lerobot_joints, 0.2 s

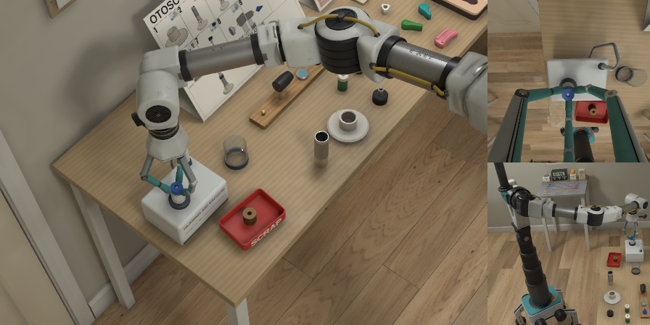R joints 75 41 -82 52 -98 81 -13, 664 -338 917, 0 0 -100, -92 -40 0, 20, tips 0 -18 199, 14 7 199, -14 8 199. Torso joints 463. Base. Camera 362 587 2350, 9 -57 -82, -99 -8 -6
{"j1.pos": 74.5, "j2.pos": 41.3, "j3.pos": -82.1, "j4.pos": 52.0, "j5.pos": -97.9, "j6.pos": 80.5, "j7.pos": -12.9, "grip.pos": 12, "thumb_x.pos": 0.0, "thumb_y.pos": -17.5, "thumb_z.pos": 199.1, "index_x.pos": 13.6, "index_y.pos": 7.4, "index_z.pos": 198.7, "middle_x.pos": -14.3, "middle_y.pos": 8.5, "middle_z.pos": 199.2, "t1.pos": 462.7, "forward.pos": 0.0, "left.pos": 0.0, "turn_left.pos": 0.0}

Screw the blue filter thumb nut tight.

{"j1.pos": 74.0, "j2.pos": 41.6, "j3.pos": -81.1, "j4.pos": 52.9, "j5.pos": -98.7, "j6.pos": 80.9, "j7.pos": 23.7, "grip.pos": 3, "thumb_x.pos": 0.0, "thumb_y.pos": -3.6, "thumb_z.pos": 194.2, "index_x.pos": -2.0, "index_y.pos": 0.0, "index_z.pos": 193.0, "middle_x.pos": 1.2, "middle_y.pos": -2.1, "middle_z.pos": 193.1, "t1.pos": 462.8, "forward.pos": -0.2, "left.pos": 0.0, "turn_left.pos": 0.0}
